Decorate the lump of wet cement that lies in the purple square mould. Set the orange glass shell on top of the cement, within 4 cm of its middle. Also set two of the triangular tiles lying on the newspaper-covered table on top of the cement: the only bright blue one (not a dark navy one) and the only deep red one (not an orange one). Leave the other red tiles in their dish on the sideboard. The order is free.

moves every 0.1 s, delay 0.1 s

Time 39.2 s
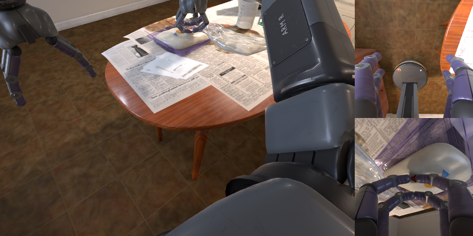C549 R512603475498595531401501490010t522485656i522514657m478507657r478493657e546524354 L419578348500600500578500562151t522588676i522412676m478412676r478588676e382527249

R499504500500500501500
R500502500
hold
hold
hold
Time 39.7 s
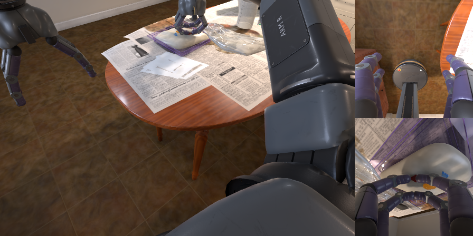C549 R512604475497595531401500490010t522485656i522514657m478507657r478493657e546525354 L419578348500600500578500562151t522588676i522412676m478412676r478588676e382527249

hold
R501501500
hold
R501500499
hold
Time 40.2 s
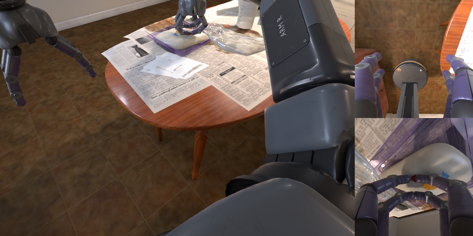C549 R512605475497595531401500490010t522485656i522514657m478507657r478493657e546525354 L419578348500600500578500562151t522588676i522412676m478412676r478588676e382527250

R500500500
hold
Rt500505498i500492496m500491496r500508496
Rt500502499i500497498m500496498r500504498
Rt500499500i500501500m500501500r500499500
